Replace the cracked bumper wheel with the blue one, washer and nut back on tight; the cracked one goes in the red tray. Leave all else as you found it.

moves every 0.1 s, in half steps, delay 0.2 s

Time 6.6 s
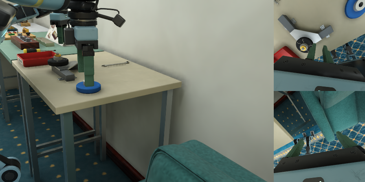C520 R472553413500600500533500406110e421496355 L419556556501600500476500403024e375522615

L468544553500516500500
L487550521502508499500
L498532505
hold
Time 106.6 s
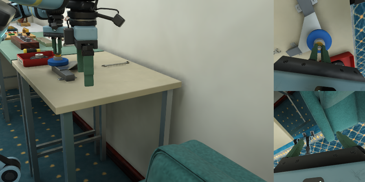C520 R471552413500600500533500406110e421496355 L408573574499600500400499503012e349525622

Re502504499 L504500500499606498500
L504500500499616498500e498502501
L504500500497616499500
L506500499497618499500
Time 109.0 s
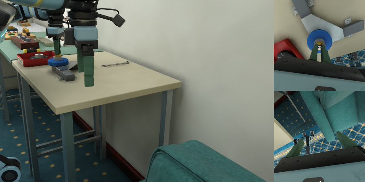C520 R471553413500600500533500406110e421496355 L409573574500600500486500401012e349528622

hold
hold
L503500501499500498510
L503500501499500498508
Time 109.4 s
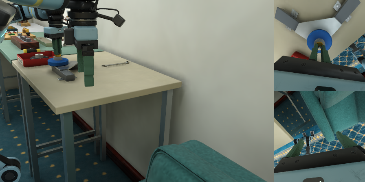C520 R471553413500600500533500406110e421496355 L408573574500600500448500415012e350528622

hold
hold
L500500500500492500500
L500500500500452500500e499494498
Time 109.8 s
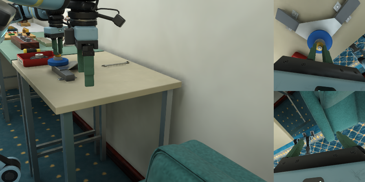C520 R472553413500600500533500406110e421496355 L409573574500600500447500415020e349528622

L500500500500408500500
L500500500500388500500
Re498500501 L499500498500384500500e502496499
L500500500500384500500
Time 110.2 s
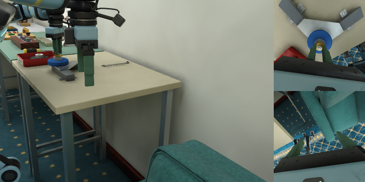C520 R472553413500600500533500406110e421495355 L409573574500600500491500400020e349528622

L500500500500384500500
L500500500500384500500e501496497
L500500500500386500500
L500500500500384500500
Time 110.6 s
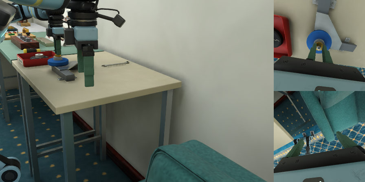C520 R471553413500600500533500406110e421495355 L409573574500600500563500422020e349528622

L500500500500384500500e501494497
L500500500500384500500
L500500500500384500500
L500500500500386500500
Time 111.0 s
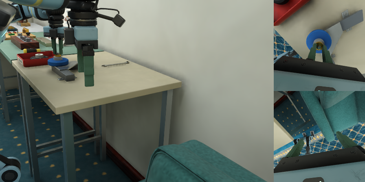C520 R472553413500600500533500406110e421496355 L409573574500600500600500498020e349527622

L500500500500386500500e501494497
L500500500500384500500
L500500500502384499500
L500500500501384502500
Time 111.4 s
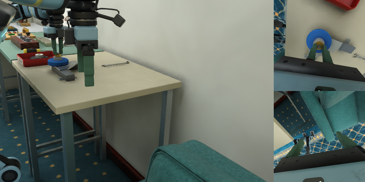C520 R472552413500600500533500406110e421495355 L409573574500600500566500575020e349526622

L500500500500386500500e499492498
L500500500502386499500
L499500498502384499500
L499500498500384500500
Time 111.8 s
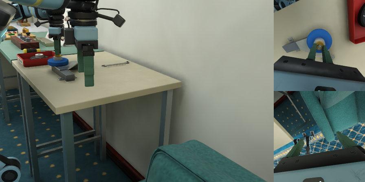C520 R472553413500600500533500406110e421495355 L409573574500600500485500599020e349526622

L500500500500386500500e499492498
L500500500500384500500
L500500500500392500500
L500500500500432500500
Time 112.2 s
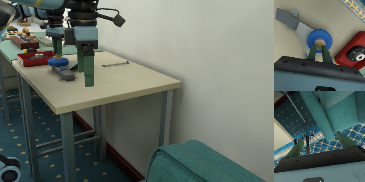C520 R472553413500600500533500406110e421496355 L409573574500600500415500552020e349525622

L501500502500476500500
hold
L500500500
L500500500500500500480
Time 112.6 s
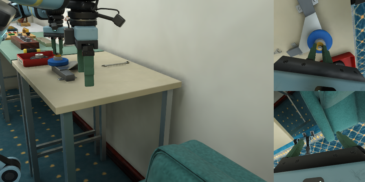C520 R472553413500600500533500406110e421496355 L409573574500600500400500503020e349525622

hold
hold
hold
L504500500500510500500
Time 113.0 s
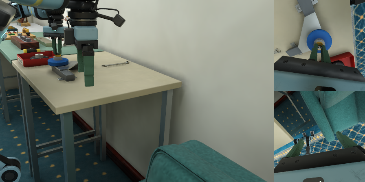C520 R471553413500600500533500406110e421496355 L408573574500600500400500502013e348525622

L504500500500550500500
L504500500499592498500
L504500500499612498500e498500501
L504500500499618498500
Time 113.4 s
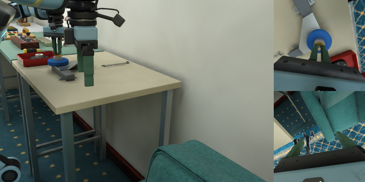C520 R471553413500600500533500406110e421496355 L408573574499600500402499518012e349525622

L504500500499618498500
L504500500499618498500e500502500
L504500500497618499500
L506500498497618499500
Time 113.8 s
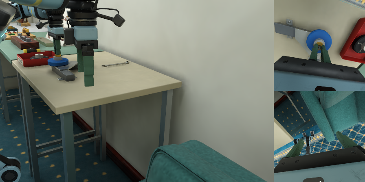C520 R471553413500600500533500406110e421496355 L408573574499600500450499586012e349526622

L506500498499618498500e500498500
L504500498499618498500
L504500500497618499500
L504500500497618499500
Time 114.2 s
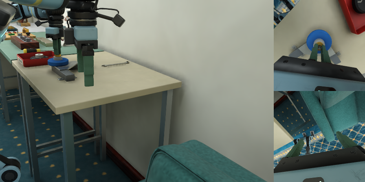C520 R471553413500600500533500406110e421496355 L408573574499600501545500589012e349526622

L504500498497618499500e498502501
L504500498497618499500
L504500498497616499500
L504500498500618500500e500498500
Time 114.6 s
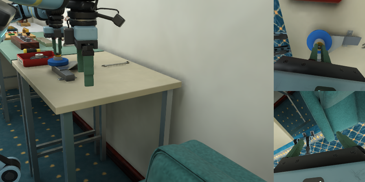C520 R471552413500600500533500406110e421495355 L408573574500600500595500533012e349527622

L504500498500620500500
L504500498497618499500
L504500498497620499500
L504500500500618500500e500498500
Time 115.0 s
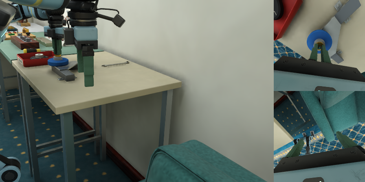C520 R471553413500600500533500406110e421496355 L408573574500600501586501449012e349527622

L504500500500616500500
L504500500499620498500
L504500500497620499500
L504500500498610501500
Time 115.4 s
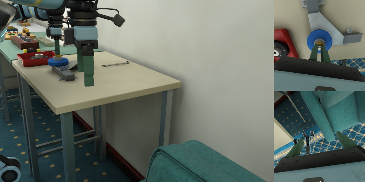C520 R471552413500600500533500406110e421495355 L408573574499600500515500401012e349527622

L504500500500570500500e499498498
Re502504499
L503500501501506497500
hold
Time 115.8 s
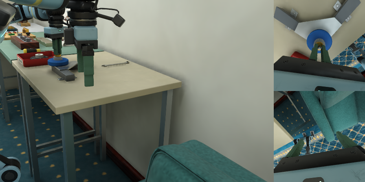C520 R471552413500600500533500406110e421495355 L408573574499600500445499416013e350528622

hold
L503500501499502498510
hold
hold
